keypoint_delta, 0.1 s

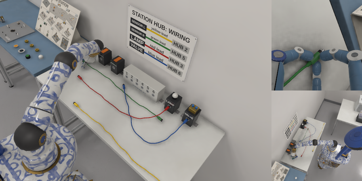R -286 962 1136, -44 81 39, 26 -30 92, 15, tips 0 -16 133, 13 8 133, -13 8 133. Base. Camera 970, 4 73 68, 100 -6 0

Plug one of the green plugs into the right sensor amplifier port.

R500504501504495514496504487t500499500i495497500m500500499 B500500500
